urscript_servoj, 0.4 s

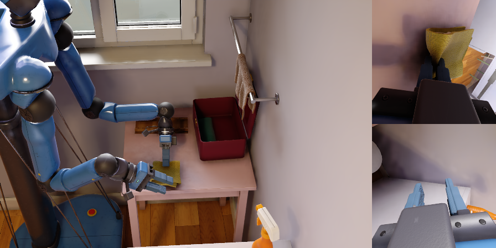R joints 26 -11 143 24 -76 -110, 478 -315 251, 87 1 -50, 50 0 87, 42. L joints -11 8 92 38 -93 12, 477 3 31, -2 -61 -79, -4 -79 61, 11. Torso joints 607. Base. Camera 495 -1392 1468, 4 75 -66, 100 -5 0
servoj([0.4611, -0.1927, 2.4946, 0.4185, -1.3279, -1.9225]) # right
rq_move(140) # right
servoj([-0.1850, 0.1483, 1.5990, 0.6547, -1.6217, 0.2152]) # left
rq_move(225) # left
set_torso([0.607])
set_base([0.000, 0.000, 0.0000])

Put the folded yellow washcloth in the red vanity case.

servoj([-0.1843, 0.1603, 1.7005, 0.6622, -1.7128, 0.2851]) # left
rq_move(240) # left
